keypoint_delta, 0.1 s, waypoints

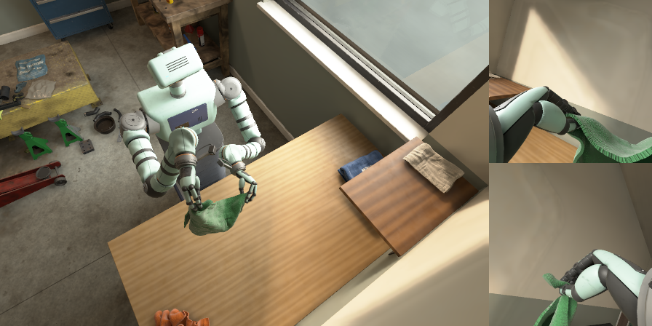R -112 707 250, 31 66 -68, -12 -69 -72, 1, tips 10 28 105, 18 40 105, 3 42 107. L 30 928 352, -12 33 -94, -93 29 22, 0, tips 13 -31 105, 19 -43 106, 4 -43 106. Base. Camera 1342, 2 88 48, 100 -3 0

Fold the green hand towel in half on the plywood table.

R481532495523494507522502513t505529487i498482490m502487492 L509447503516523507515519507t501476489i497515493m500508495 B500500501
